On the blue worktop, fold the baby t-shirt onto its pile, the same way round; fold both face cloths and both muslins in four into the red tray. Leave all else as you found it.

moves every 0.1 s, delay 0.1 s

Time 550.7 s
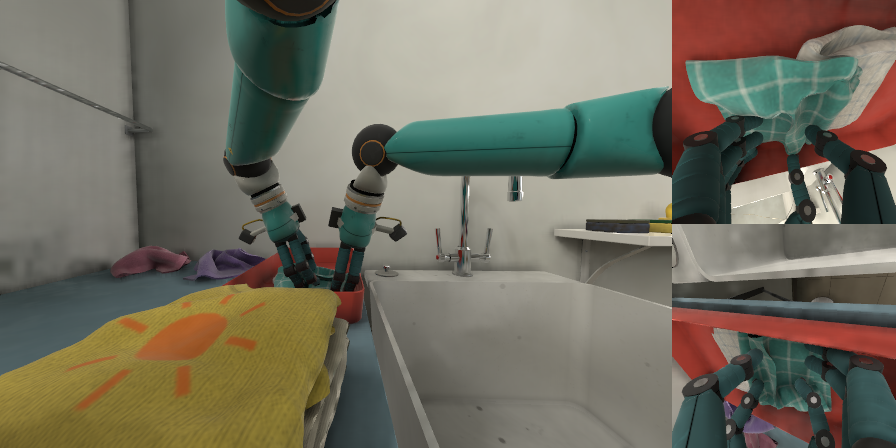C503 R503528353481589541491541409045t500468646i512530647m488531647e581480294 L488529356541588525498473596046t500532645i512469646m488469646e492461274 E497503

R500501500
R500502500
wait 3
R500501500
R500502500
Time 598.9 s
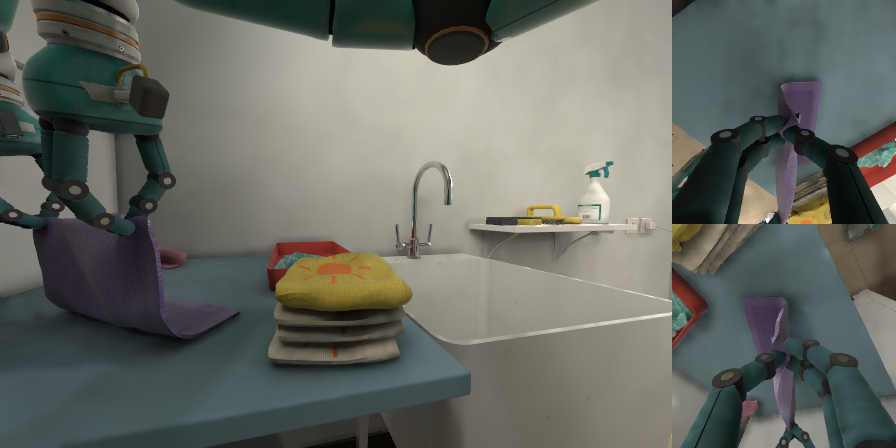C503 R443502306489596525460519410000t500494645i512508645m488507648e523459289 L396503325517598514537481591000t500508645i512493644m488495646e447425279 E497503

R497518493497500501500 L497518493497500501500
R500516500496500501500 L500515500497500502500
R504513510496499502500 L504512510496500502500
R508511518495499502500 L508511518495500502500e505522512
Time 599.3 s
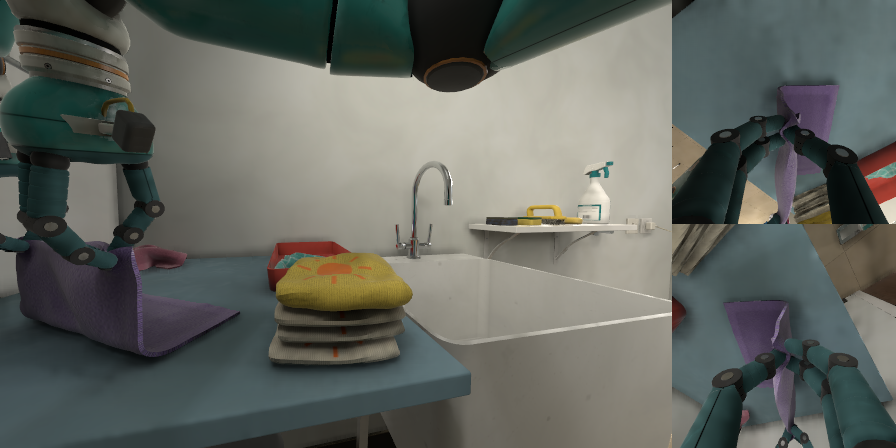C503 R442508304488597521460515410000t500494645i512508645m488507648e523462290 L395509324514598510538485591000t500508645i512493644m488495646e447429281 E497503

R509510520496500502500 L509512520495501502500e506525513
R507510518497500501500 L507511518497501502500e505523511
R505508513498500501500e506504503 L504508513498500501500
R504505508498500501500e505500501 L503505508
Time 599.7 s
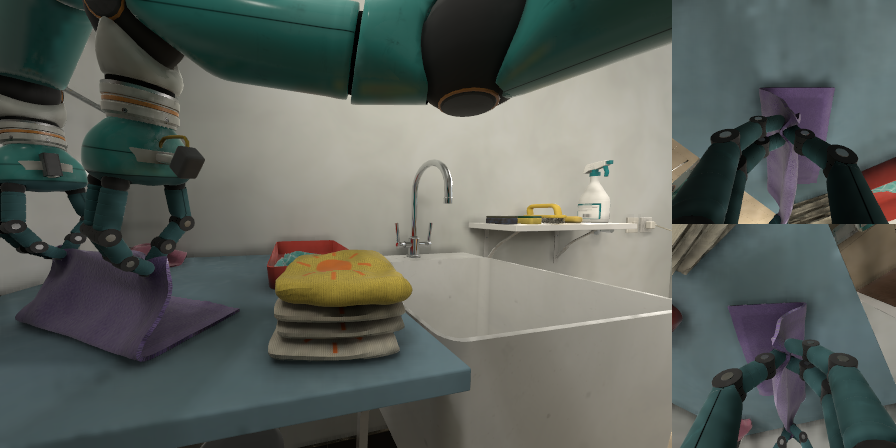C503 R446512313485598515460508409000t500494645i512508645m488507648e528467293 L398513332512599503539493592000t500508645i512493644m488495646e449439287 E497503

R502501504 L502500504500500500500
hold
hold
L499500500
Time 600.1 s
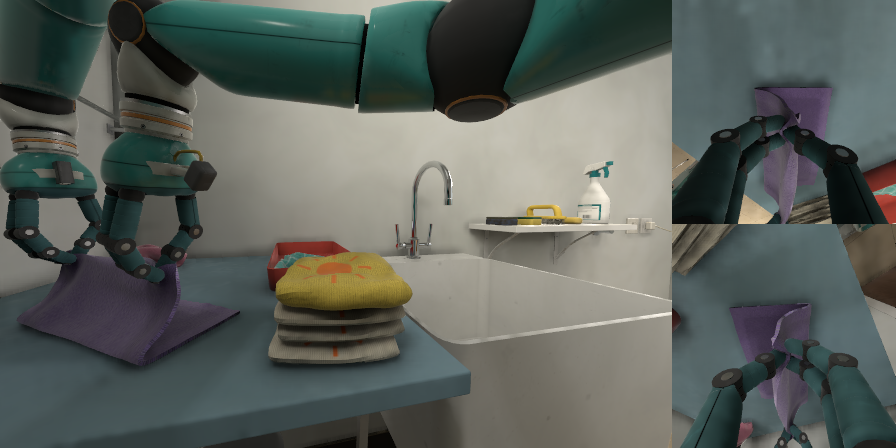C503 R446514314484598514460507408000t500494645i512508645m488507648e529467293 L399515333512599503539493592000t500508645i512493644m488495646e449440287 E497503

hold
hold
R499500499 L499500500
L498500500
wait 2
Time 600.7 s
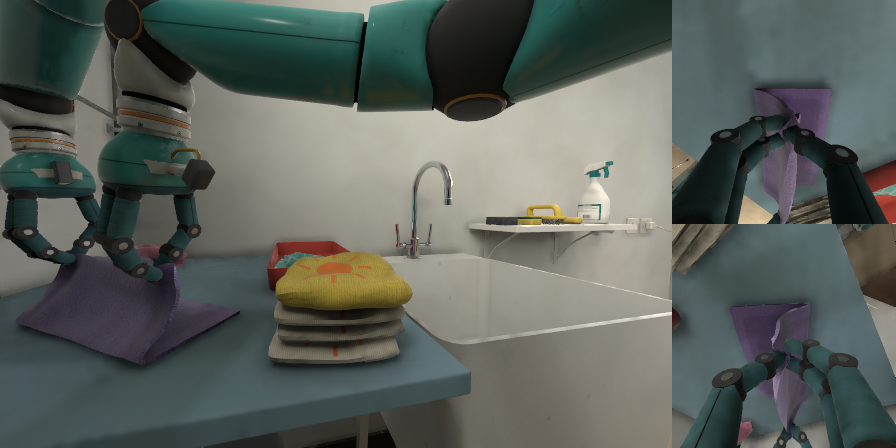C503 R446514313484598514460507408000t500494645i512508645m488507648e528467293 L399515333512599503539493592000t500508645i512493644m488495646e449440287 E497503

hold
R502502503 L501502503
R503504507499500499500 L502504506499500501500
R505507511498500498500 L503508509e504517506
R506510513497500498500 L504510511499500502500e506521507
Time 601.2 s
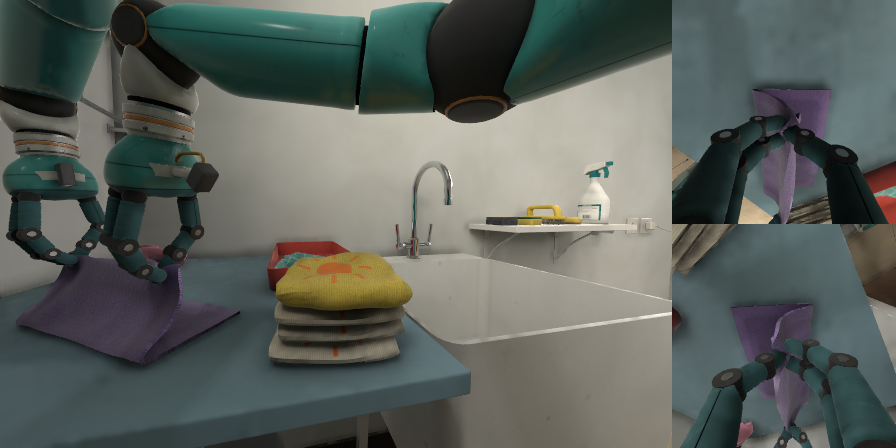C503 R447515315485598513460506408000t500494645i512508645m488507648e528468293 L399516335511599502539494592000t500508645i512493644m488495646e449443288 E497503

R506512514497500499500 L505512511498500502500e505523507
R505511513498500499500 L504510511499500502500e503521506
R505513512498500498500 L503513509499501502500e501518505
R505513511497500498500 L503513509499500502500
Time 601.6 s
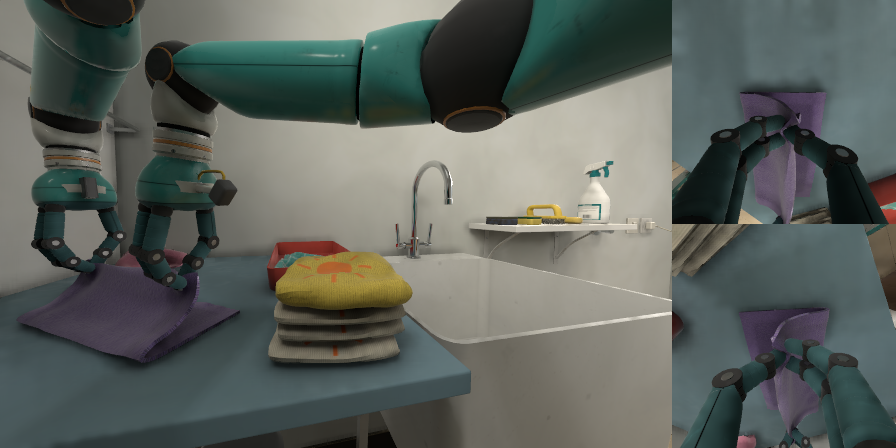C503 R449520321487599509461503408000t500494644i512508645m488507648e527471292 L401521339508600500539497592000t500508645i512493644m488495646e451452291 E497503

R504515510497500498500 L503515509499500501500
R504516510498500498500 L503516508499500501500
R504516509498500498500 L502516506499500502500
R503516506498500499500 L502516505498500502500
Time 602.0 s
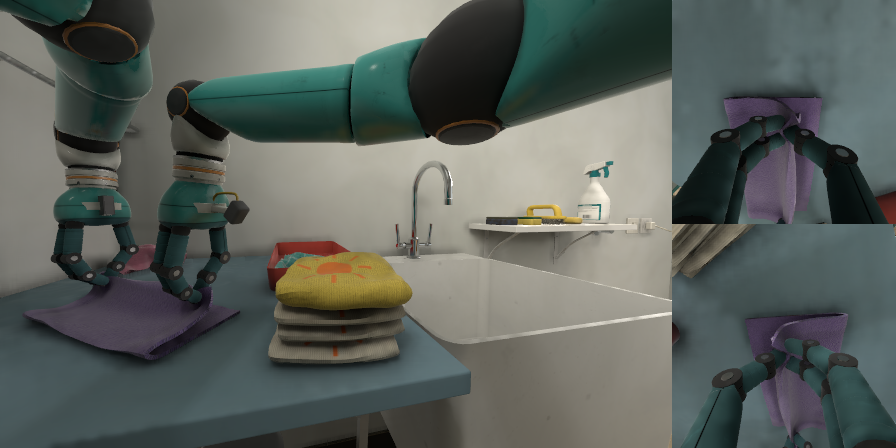C503 R451525325490599505461501408000t500494644i512509645m488507648e525473292 L402527343507600498539499592000t500508645i512493644m488495646e450456292 E497503

R502513503498500500500 L501513504
R501510502 L500510502499500500500
R500506501
L499503499
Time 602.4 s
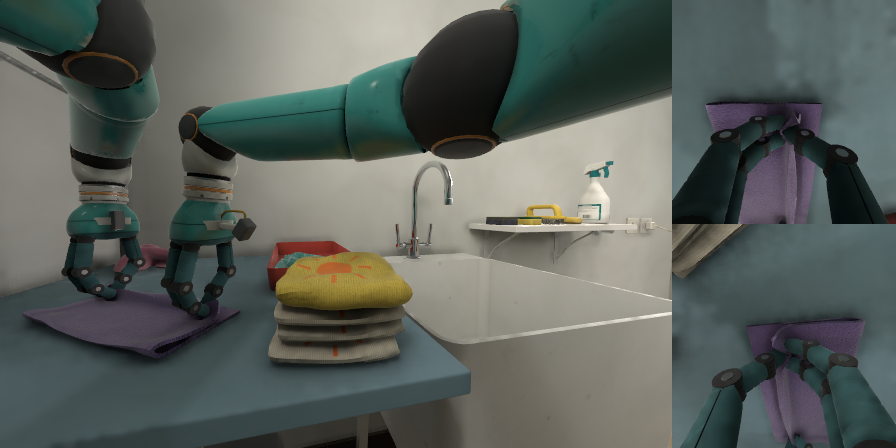C503 R451531327490599502461498408000t500494644i512509645m488507648e524476291 L403532344505600496539502592000t500508645i512493644m488495646e450461292 E497503

hold
L499502500
Rt500527483i500480490m500475486 Lt500472482i500518491m500521488
R500500499t500515490i500489494m500485491 L499500500501500500500t500483489i500509495m500510493
R500498499501500499500t500493499i500507500m500507498 L499498500t500505498i500491501m500490499
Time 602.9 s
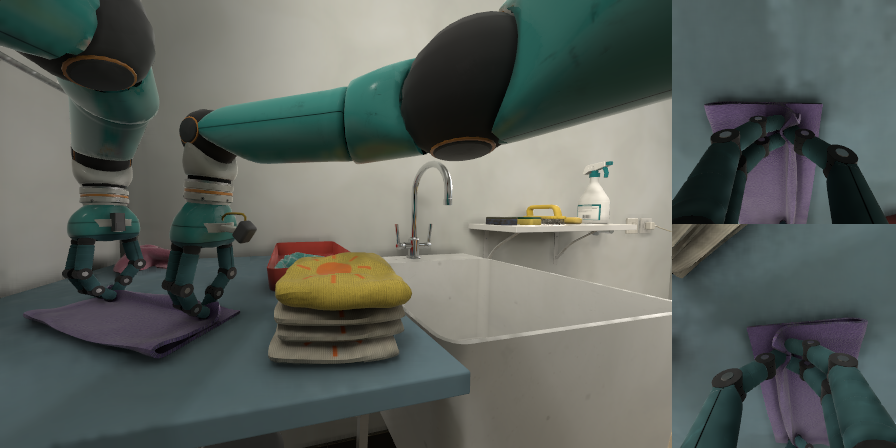C503 R452531327490599502461498408000t500494644i512509645m488507648e524476291 L403533344505600496539502592000t500508645i512493644m488495646e450461293 E497503

R500499501t500476501i500520501m500521499 L499499501501500500500t500521501i500478503m500477501
R501500502t500473502i500523502m500525500 L500499502t500524501i500475503m500474502
R501499503501501500500t500477501i500519501m500521500 L501499502t500523501m500478501
R501499503t500491500i500508500m500510500 L501499503t500510500i500491500m500490500
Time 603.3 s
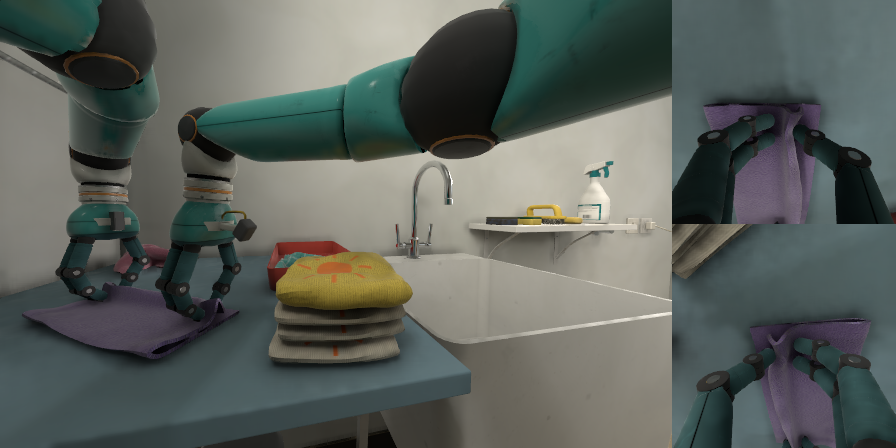C503 R452531327491600503461500408036t500473645i512526646m488526647e524476291 L403532345505600498539500592036t500527646i512474647m488475647e450461292 E497503

R501499503m500502500 L501500503t500502500i500498500m500498500
R500500503t500501500 L501501503
R500500502 L501501503t500498500
R501500502 L501500502
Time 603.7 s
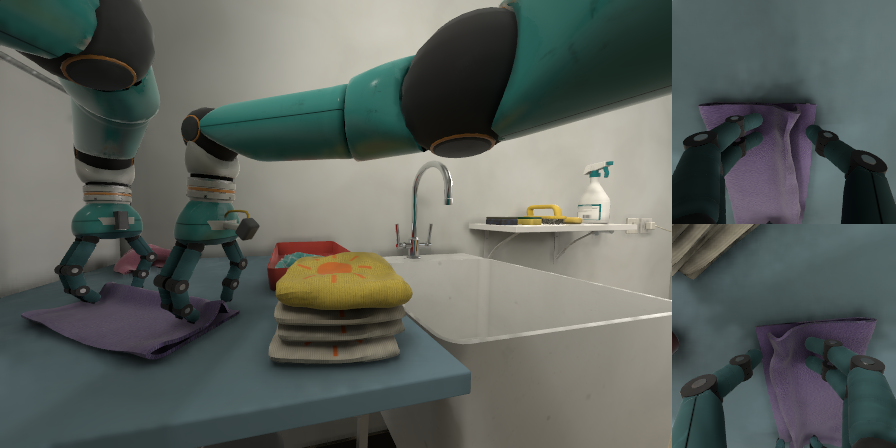C503 R452530329491600504461500408046t500467645i512531646m488531647e524476291 L403532346505600498539500592047t500533645i512469647m488469647e449461293 E497503

R502500503 L502500502
R501500503 L502500503
R501500503 L501500503
R501500503 L501500503
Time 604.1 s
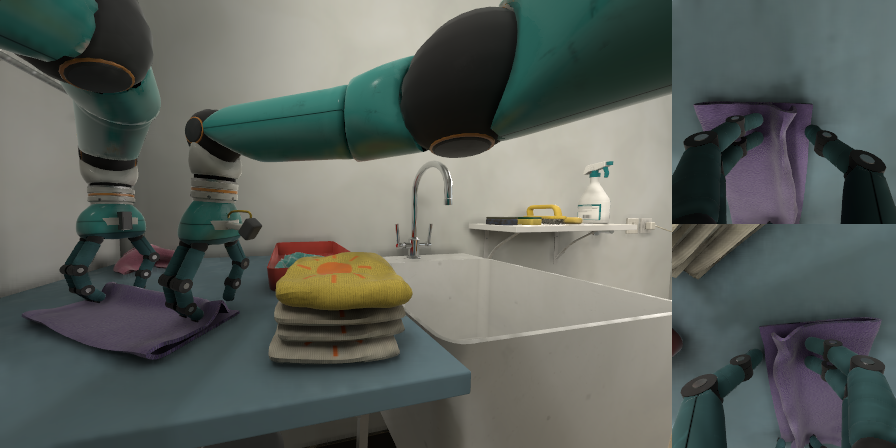C503 R453531330491600504461500408046t500468645i512531646m488531647e524476291 L404532347505600497539500592046t500532645i512469647m488469647e449462293 E497503

R501500503 L501500503
R501500503 L501500503
hold
hold
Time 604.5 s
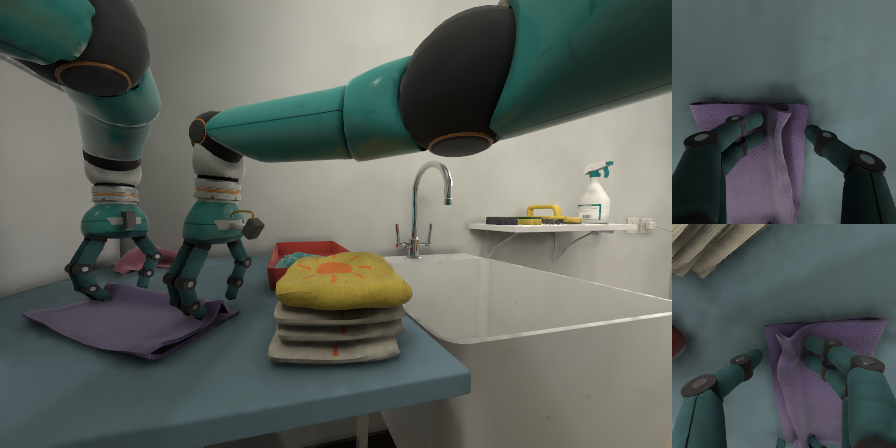C503 R453530331491600504461500408046t500468645i512531646m488531647e523475291 L405532348505600497539500592046t500532645i512469647m488469647e448462293 E497503

hold
hold
hold
L501500500
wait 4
Le498495500
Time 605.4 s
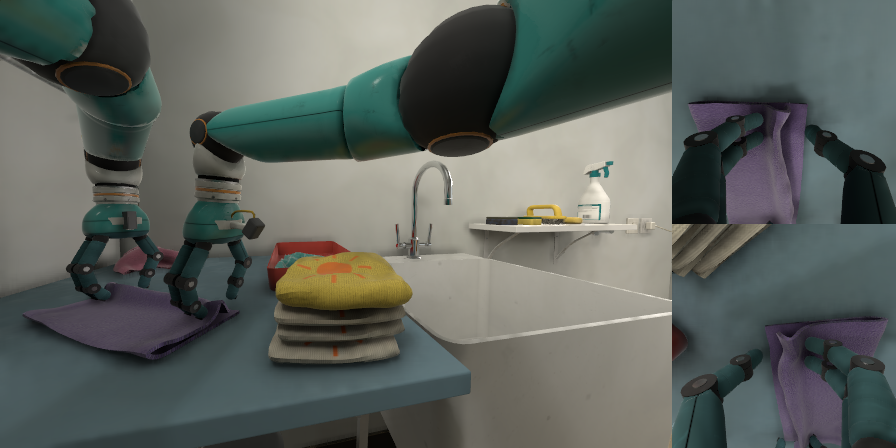C503 R453530331491600504461500408046t500468645i512531646m488531647e523475291 L405532348505600498539500592046t500532645i512469647m488469647e448462293 E497503

Le496491499
Le495490499
R500499500t500496500i500505500m500505500 L500499500t500505500i500495500m500495500
R500496500 L500495500501500499500e498491499
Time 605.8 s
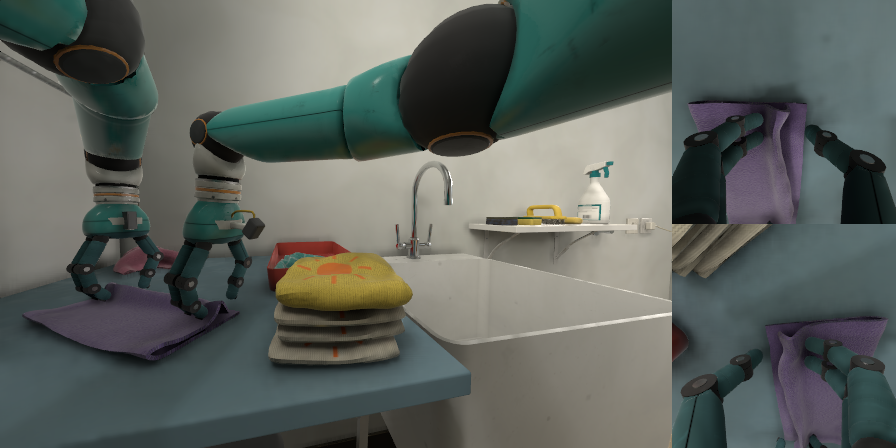C503 R453531331491600504461500408046t500468645i512531646m488531647e523476291 L405532348505600498539500592046t500532645i512469647m488469647e447459292 E497503

R500488500501500500500 L500488500e499487498
R500481499503500500500 L500481500502500499500i500498500
R500478498504500500500 L500477499502500498500
R499477495504500501500 L499476497502500498500
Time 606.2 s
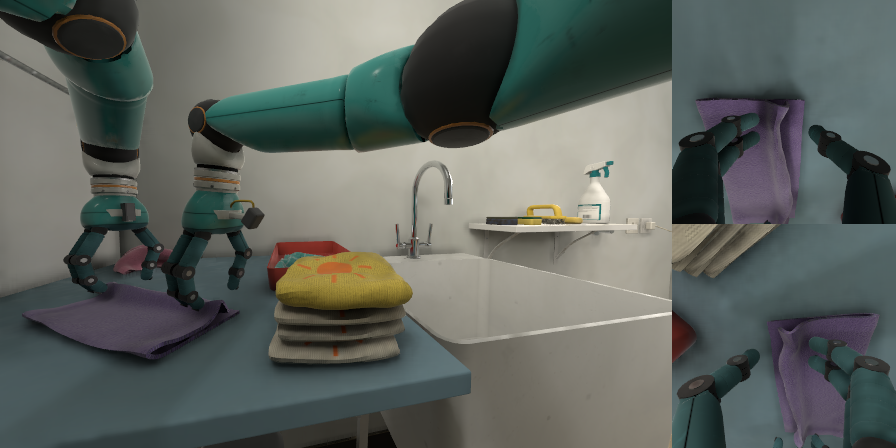C503 R453526331491599506461502408054t500464645i512535646m488535647e524473291 L405527349506600499539498592054t500536645i512465647m488465647e447454292 E497503

R497477491504500503500 L498477494502500497500
R495478487504500504500e512488505 L497478492502500497500
R494479485503500504500e509487503 L496479490501500497500
R492481485503500502500 L497481488501500498500
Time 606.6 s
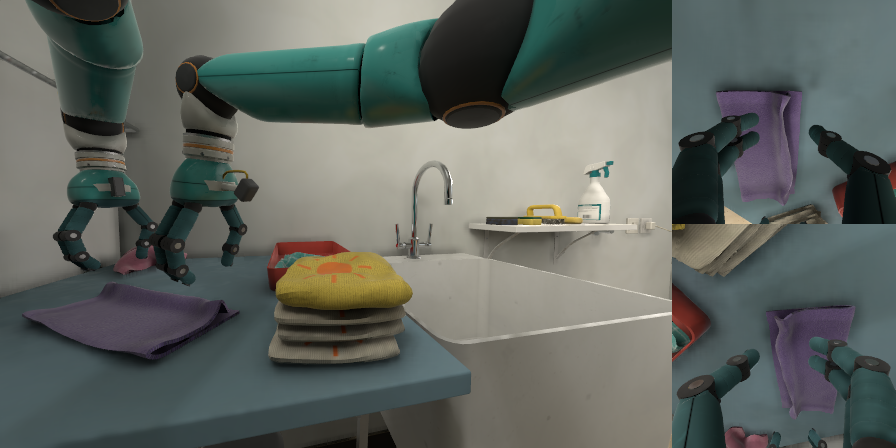C503 R452516328488598513460507408054t500464645i512536646m488535647e529468293 L404517346510599503539493592055t500536645i512465647m488465647e447448290 E497503

R490481485502500501500 L497481487501499499500
R489484485501500501500 L498484483501500499500e506482493
R488484486501500500500 L499484481501500499500e508480491
R489489488 L500488483e507483492
